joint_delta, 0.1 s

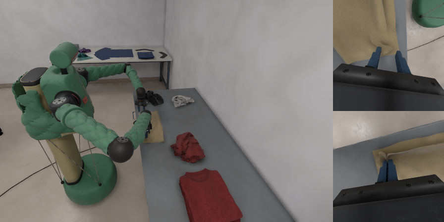R joints 98 53 -115 127 82 -72 74, 592 -211 839, 0 0 -100, -1 100 0, 2. L joints 79 47 -92 127 -102 86 -33, 585 127 851, 0 0 -100, -92 40 0, 38. Torso joints 628. Base. Camera 492 -1208 1814, 20 79 -58, 98 -21 5

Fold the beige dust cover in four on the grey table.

R500500500500500500500498 L490503506502494503594500 B500500500
